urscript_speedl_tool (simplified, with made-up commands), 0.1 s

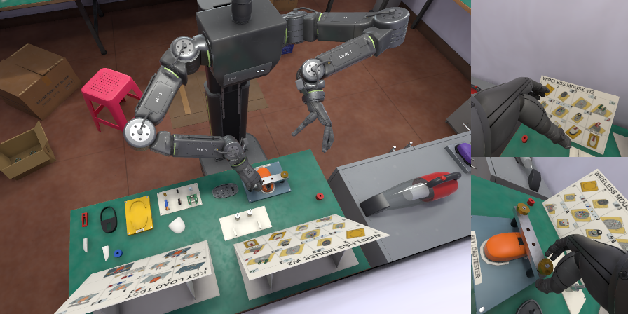R 65 948 432, -2 100 -1, 78 1 -63, 45, tips 12 11 104, 20 68 105, 5 68 105, -8 34 53, -18 33 48. L 223 657 437, -42 66 -62, -81 5 59, 81, tips 13 10 103, 18 -89 104, 3 -89 105, -11 -90 102, -24 -88 86. Base. Camera 1028, 0 87 50, 100 0 0

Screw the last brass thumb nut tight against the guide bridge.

right: speedl(in_tool([-0.006, -0.001, 0.005, -0.01, 0.00, -1.13]), a=5)
right: rq_move(113)
right: set_thumb([0.000, 0.000, 0.000])
right: set_index([0.000, 0.000, 0.000])
right: set_middle([0.000, 0.000, 0.000])
right: set_ring([0.000, 0.000, 0.000])
right: set_little([-0.001, 0.000, 0.012])
left: speedl(in_tool([0.000, 0.000, 0.000, 0.00, 0.00, 0.00]), a=5)
left: rq_move(0)
left: set_thumb([0.000, 0.000, 0.000])
left: set_index([0.000, 0.000, 0.000])
left: set_middle([0.000, 0.000, 0.000])
left: set_ring([0.000, 0.000, 0.000])
left: set_little([0.000, 0.000, 0.000])
set_base([0.000, 0.000, 0.00])
